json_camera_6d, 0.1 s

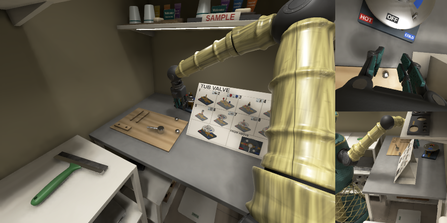R 93 -41 851, 23 72 65, 78 27 -57, 46. Base. Head -30 31. Camera 495, 0 -86 -52
{"arm": {"position": [0.093, -0.041, 0.851], "rotation": [0.588, -0.636, 0.500, 0.776, 0.269, -0.570], "gripper": 0.046}, "base": [0.000, 0.000, 0.000], "head": [-0.530, 0.541]}

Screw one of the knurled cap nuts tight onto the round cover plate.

{"arm": {"position": [0.074, -0.010, 0.836], "rotation": [0.574, -0.531, 0.623, 0.811, 0.266, -0.521], "gripper": 0.046}, "base": [0.000, 0.000, 0.000], "head": [-0.530, 0.541]}
